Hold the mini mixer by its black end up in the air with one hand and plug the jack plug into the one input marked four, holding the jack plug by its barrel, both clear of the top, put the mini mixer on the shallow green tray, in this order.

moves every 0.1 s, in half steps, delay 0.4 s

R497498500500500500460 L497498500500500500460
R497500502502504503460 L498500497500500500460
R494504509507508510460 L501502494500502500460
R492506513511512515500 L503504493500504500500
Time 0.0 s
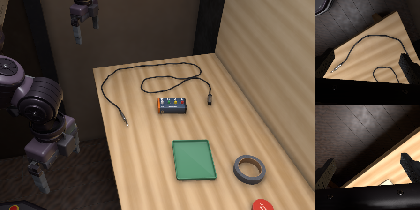C543 R447655354500600500537500593110e372563323 L439654503500600500537500593110e412563430

R492508516513516518500 L503504493500504500460
R491510521515518521460 L503506490500504500460
R490510524516520526460 L503510488500504500500
R489510525516522526470 L505512486500506500500
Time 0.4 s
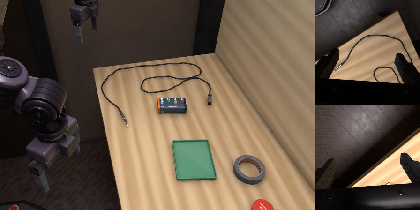C543 R446656356493600504542499591095e375565321 L440655502500600500538500592080e413563429

R489510525518522524500 L507512485502508499500
R490508524518522524500 L510514483502508499500
R490506524518520524500 L510516480500510500500
R492508526518520524500 L510518480500510500500
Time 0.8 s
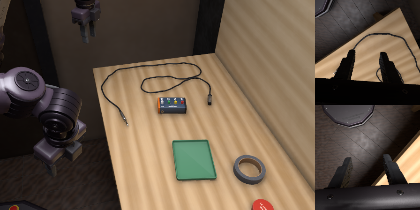C543 R445659362477596518556498583037e383572316 L441657500499600500542500591040e414564428

R492508526516522526500 L510518480500510500500
R492508526517522527500 L512520479500510500500
R493506525519522526500 L512520479500510500500
R493506525518522524500 L512518479500510500500
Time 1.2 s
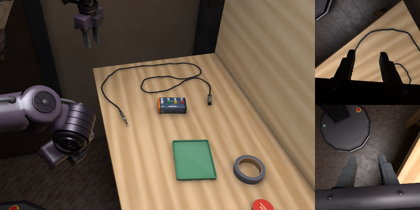C543 R443661368464586535569500572036e390580309 L444661496500600500548500588040e416565426

R493506525518522524500 L510518480500510500500
R494506526518522524500 L510518480500510500500
R496506525518520524500 L512518479500510497500
R496506525518520524500 L512518479502510499500
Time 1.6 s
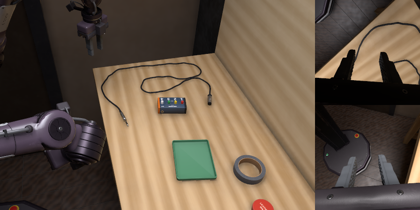C543 R443662373456574550579505561036e395589303 L447666492499600500554500584040e418566424

R496506525518522524500 L510518480500510500500
R496506525516522526500 L510518480500510500500
R496504525516522526500 L510520480500510500500
R496504525518522524500 L513520481500510500500
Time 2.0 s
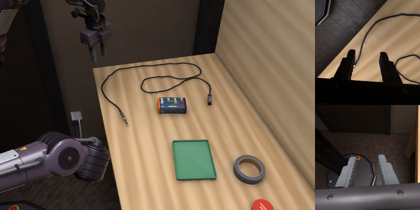C543 R442664379452558566586514549036e399602295 L450670488500600501561500580040e420568422

R496504522518522524500 L512518479500510500500
R498504521518522524500 L512518479500510500500
R499504523518522524500 L512518479500510500500
R499506523519522526500 L513518481502510499500
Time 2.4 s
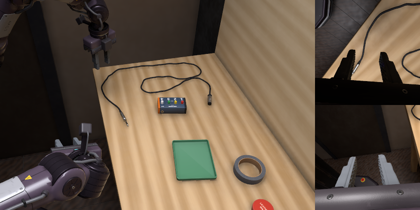C543 R442665385456537582589528535036e400622286 L454676483499600501567500574040e424571419

R499506523519522526500 L512518482500510497500
R499504523518522524500 L510518480499510498500
R501504522516522526500 L510518480500510500500
R501506522516520526500e470578507 L512518479500510500500
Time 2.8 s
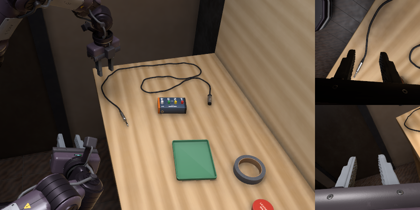C543 R442667390465517592587542525036e396640282 L457680479499600501573500569040e426573417

R502506520518522524500e467578509 L514518478500510500500
R501506522518522524500 L512520479500510500500
R501506519518522524500 L510520480500510500500
R501506519518522524500 L510518480500510500500
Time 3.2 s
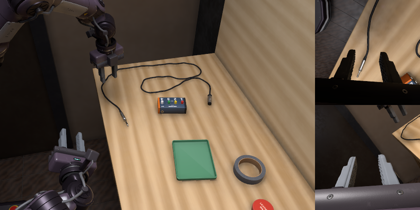C543 R443668396479500598581556517036e390657281 L461684474499600501578500563040e428575416

R501508519518522524500 L512518482500510500500
R501508519518522524500 L513518481502510499500
R503508518516522526500 L513518481502510499500
R503506518516520526500 L510516480500510500500
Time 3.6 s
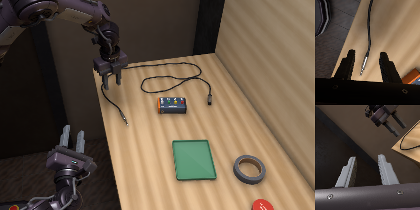C543 R444670400495486599573567513036e384668283 L463689471499600501582500557040e430577414

R503508518518522524500 L510514483500508500500
R501510519519522526500 L508514484500508500500
R503510518519522526500 L507512485500506500500
R503508515516520523500 L505508489500504500500
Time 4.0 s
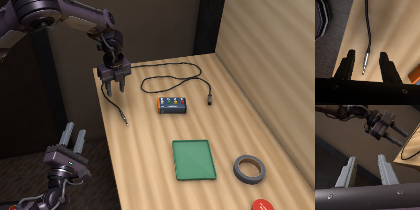C543 R445672404518474595559580511036e372683288 L467694466499600502587500550040e432581412

R502508513514520522500 L504506492500504500500
R501508512512518521500 L503504493500504500500
R500506510512514516500 L501504494
R499504506507508510500 L501502494500502497500
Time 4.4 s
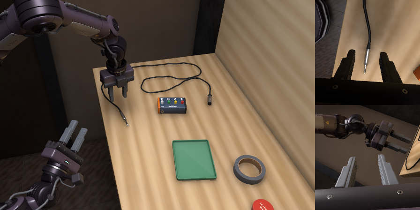C543 R446674409538467586544588514036e362693296 L469697463499600502589500546040e433583411

R498500501502504503500 L499500496
L498498497500500500500
hold
L497498500
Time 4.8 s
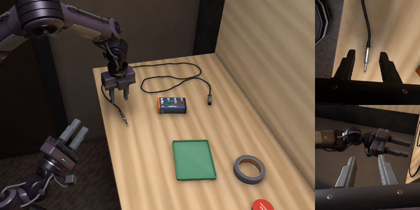C543 R447676411551466579535592517036e356698302 L470698462499600502590500544040e434584410

hold
hold
R494496499 L494496499
hold
hold
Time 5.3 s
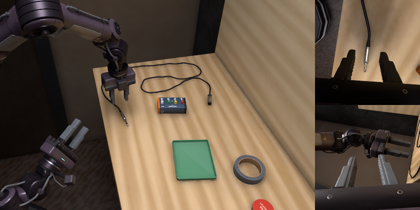C543 R447676411552466579535592517036e356698302 L470698462499600502590500544040e434584410

hold
L500512497500502500500
L502528496500504500500
L502544496
L502552496500502500500
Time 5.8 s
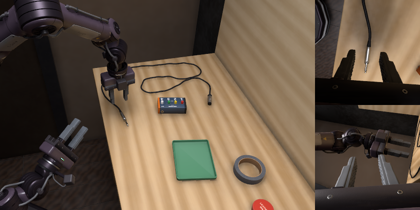C543 R447676411552466579535592517036e356698302 L470698462499600502590500544040e434584410

L499544498
L497530500
L496520498
L496514498
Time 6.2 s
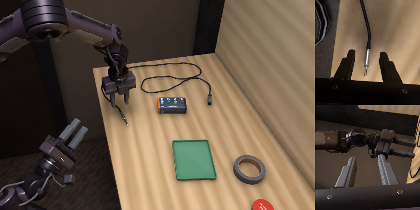C543 R447676411552467579535592517036e356698302 L471705461499600502591500542040e438589411

L499506498
hold
hold
hold
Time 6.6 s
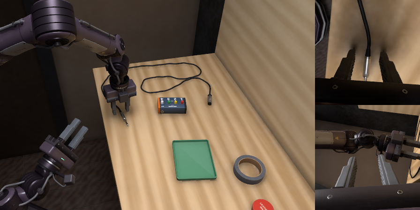C543 R447676411552466579535592517036e356698302 L471712461499600502591500541040e440592412

L497498500500500500460
hold
hold
hold
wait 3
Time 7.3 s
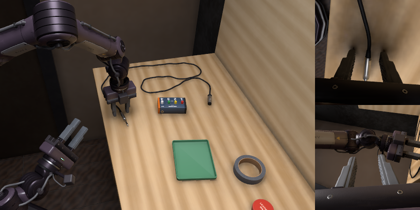C543 R447676411552466579535592517036e356698302 L471713461499600502591500541040e441593412

hold
hold
hold
L494480492496498501500
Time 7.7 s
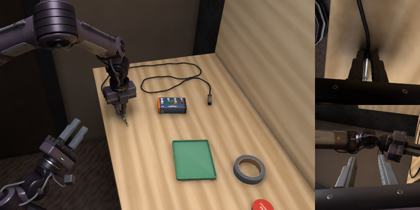C543 R447676411552466579535592517036e356698302 L471713461499600502591500541012e441593412

L490458483491494504500
L485440472484488509500
L479434461477484512500
L477444455472484513500
L476458453472482515500
L477468450472482515500
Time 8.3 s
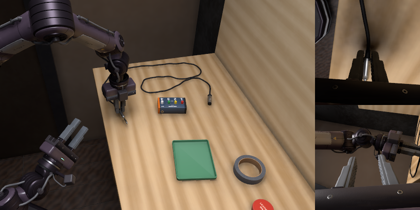C543 R447676411552466579535592517036e356698302 L469705458496600495589506546012e437587414

L478472449471482514500
L478474449471480514500e487484564
L478476452472480515500e488488565
L478476452472482515500
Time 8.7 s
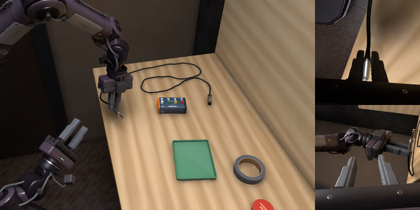C543 R447676411552466579535592517036e356698302 L464696447488595473580526554012e433579423

L479476451471482514500
L479476451471482514500
L479476451471482514500
L480476452471482514500
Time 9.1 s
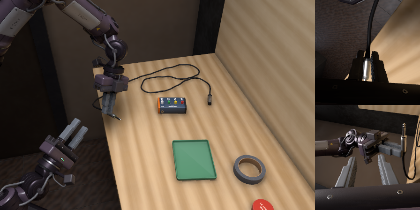C543 R447676411552466579535592517036e356698302 L461691438483587453569544557012e430576433

L480476452471480514500
L480476452473480514500
R499500498 L482474454473482514500
R507506493506504501500 L483478463477486512500
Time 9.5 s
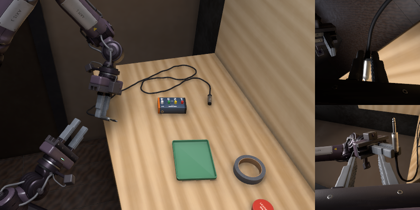C543 R447676411552466579535592517036e356698302 L457686427483572433556563554012e427576445

R516512488511506502500 L487484472481488508500
R534512493517510503500 L493490483
R553508501520512503500 L495494494496498501500
R551494520514508502500
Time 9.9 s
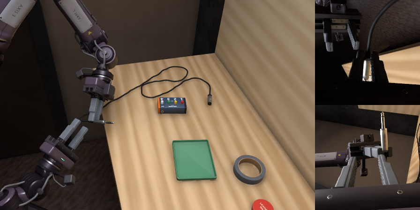C543 R448677410553465578534592518036e355698303 L453681416487553416540580545012e424578458

R539480534 L497498500
R519482523500502500500
hold
R496498498
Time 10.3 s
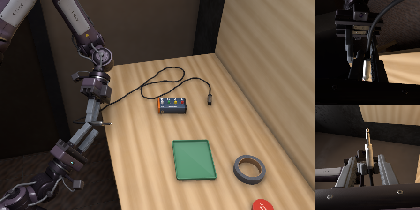C543 R458678412558458569534590526036e358700313 L452680414488549413537583542012e424579460

hold
hold
R497500500500500500464
hold
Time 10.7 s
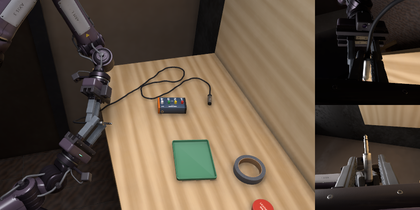C543 R460676415559458569534590526036e361699316 L452679414488549413537583542012e424579460

hold
hold
hold
hold
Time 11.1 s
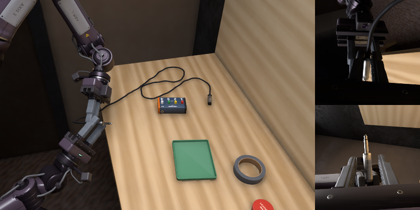C543 R460676415559458569534590526036e361699316 L452679414488549413537583542012e424579460

hold
hold
hold
hold
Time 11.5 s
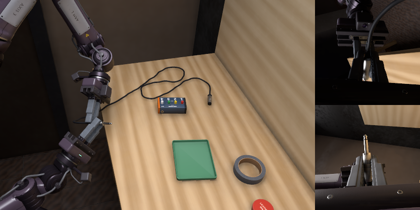C543 R460676415559458569534590526012e361699316 L452679414488549413537583542012e424579460

L499498498500500500514
hold
R497498500
hold
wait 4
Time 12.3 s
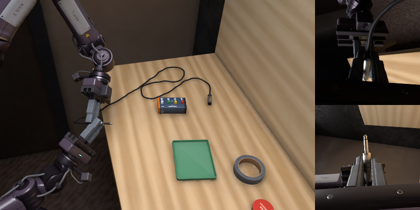C543 R460676415559458569534590526012e361699316 L452679414488549413537583542024e424579460

L499490516500500500540
L502480533502500499540
L507478547503508493540
L516482553505518489534
R500498500498500501500 L523492542507524485500
R502500499 L524504527507528483500
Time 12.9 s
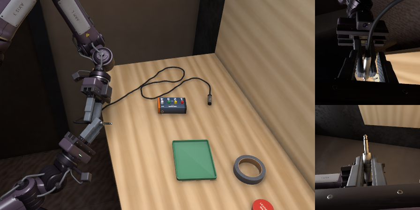C543 R460676415559458569534590526012e361699316 L453679416488549413537583542040e423579461

R500500497498500501500 L523510518508530480500e515518504
L522508516508530480500e511514505
R499496498498498501500 L523508518509530481500e516514498
R500498500497498502500 L524508520509530481500
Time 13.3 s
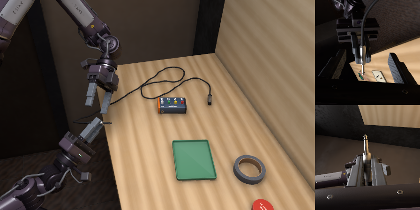C543 R461676415559459569534591525012e361699316 L457676427481553418550577539085e423580464

R502500499 L524510520508528480500
R502500499498500504500 L523510518508528480500
R502500499498500504500 L524510517510530480500
R502500499497500502500 L526510518510530480500
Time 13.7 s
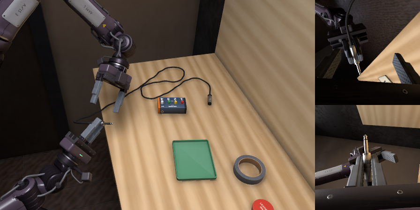C543 R461676415559460570533591525012e361699315 L462678431472561425567568531088e425582464

R503500498495498504500 L526508518508528480500
R504500499495498504500 L525508521508528480500
R503500500495500504500 L525510521509530481500
R503502500495500506500 L526510518509530481500
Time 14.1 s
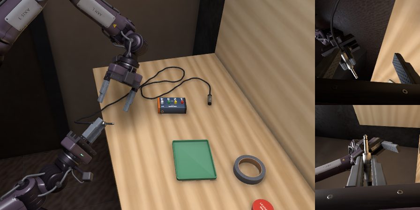C543 R462677415560463571530592523012e362699315 L468680435466570437581555517088e430584459

R504500499495498506500 L526510518508528480500
R505500496494498505500 L527508520508528480500
R503502498495498504500 L527508520509530481500
R504502499495498504500 L527508520509530481500
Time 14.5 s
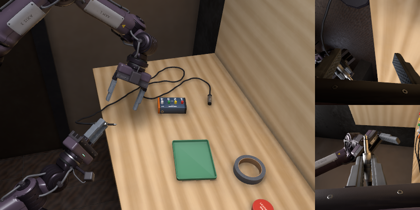C543 R464677415561468573527594519012e363698314 L475683441464579451591540498088e436587451

R504502499494500505500 L528510519508528480500
R504502499495500506500 L528508519509528479500
R504500499496498505500 L528508519510528480500
R504500499495498504500 L528508519509528481500
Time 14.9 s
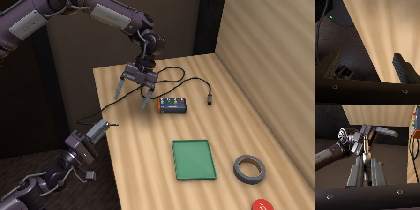C543 R465678415561473575523596515012e365697312 L482686445466587464594527479088e440590444

R504502499494500505500 L530508521508530480500
R504502499495500506500 L530508521508530480500
R503500498495498506500 L528506519509528481500
R503500498494498505500 L530506518510528480500
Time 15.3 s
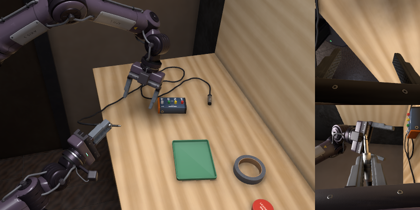C543 R467679415561479576519597512012e367696311 L489688450473593476590516460088e442592435

R504500499495498504500 L530508518509530479500
R504500499495500504500 L528508519508530480500
R504502499494500505500 L531506519508528480500
R504500499494498505500 L531506519508528480500
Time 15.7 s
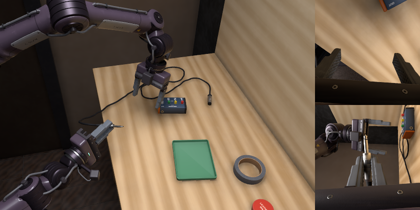C543 R468680415562485577515599507012e369695310 L497690454483598487580506441088e444595427

R503500498496498505500 L530506518509530481500
R503502498496500505500 L531506515509530481500
R502500499495500504500 L532506517508528480500
R503500500497498502500 L530504518509528479500
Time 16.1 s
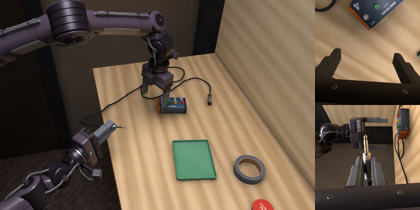C543 R470680415561490578512599503012e371693310 L504692459497600495565499424088e445599422

R502500499497498502500 L532504517509530479500
R500500497497500502500 L532506517508530480500
R500500500497500502500 L532506517509528481500
L531504515509528481500
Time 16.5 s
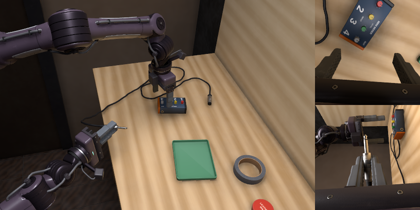C543 R471681415561495579508600500012e373693310 L512694463511599501546496411088e446602418

R500498500498500501500 L529502513507528483500
L525502514507524483500
R499498498500498503500 L520502510506520484500
L515502507505516489500
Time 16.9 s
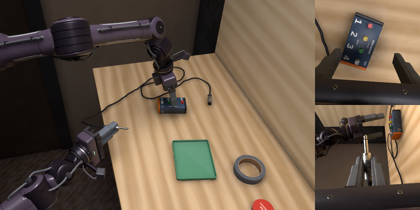C543 R472681415561498579507600498012e373692309 L518695466524597503527496404088e447605417

hold
L500498500500502497500
hold
hold
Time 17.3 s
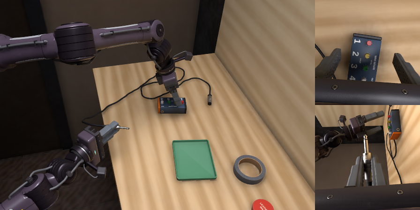C543 R473681415561499580505600497012e374692309 L525697469537593502507499400088e449609418

hold
hold
L503510500
L510526500
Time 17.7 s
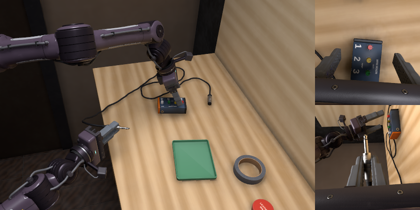C543 R473681415560500580505600497012e374691309 L526697470539592502504500400088e449609418

L512542499
L510550500
L506542501
L502528499
R496498498 L502518499
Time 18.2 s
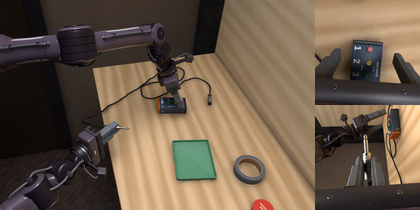C543 R473681415560500580505600497012e374691309 L528701470539592502504500400088e450613420

L499514498
L499506498
hold
hold
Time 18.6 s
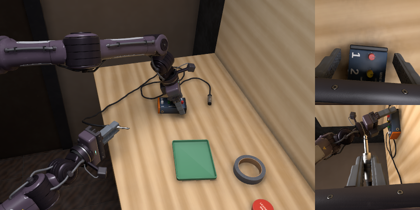C543 R473681415560500580505600497012e374691309 L530710470539592502504500400088e451618422

hold
L496498498500500500460
L497498500500500500460
L497498500500500500460
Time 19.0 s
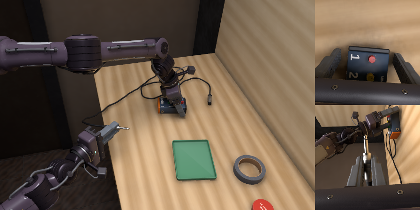C543 R473681415560500580505600497012e374691309 L530712470539592502504500400088e451619422

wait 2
L496496498500500500460
L496496498500500500460
L498496497500500500490
L499496498500500500490
L497496500500500500490
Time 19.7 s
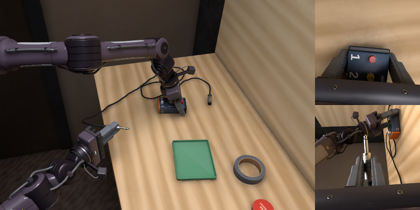C543 R473681415560500580505600497012e374691309 L530712470539592502504500400062e451619423

hold
hold
L496496498
hold
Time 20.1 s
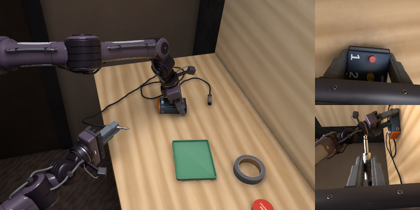C543 R473681415560500580505600497012e374691309 L530712470539592501504500400062e451619423

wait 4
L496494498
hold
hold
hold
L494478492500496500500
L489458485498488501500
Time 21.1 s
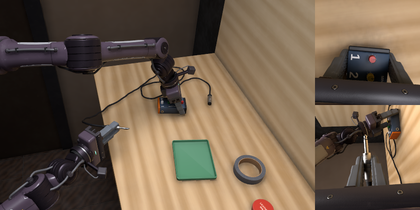C543 R473681415560500580505600497012e374691309 L530712470539592501504500400062e451619422

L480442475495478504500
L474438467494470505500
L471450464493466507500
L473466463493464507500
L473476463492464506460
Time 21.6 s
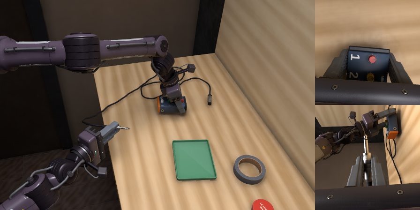C543 R473682415560500580505600497012e374691309 L529708469539592503508499400062e451616420

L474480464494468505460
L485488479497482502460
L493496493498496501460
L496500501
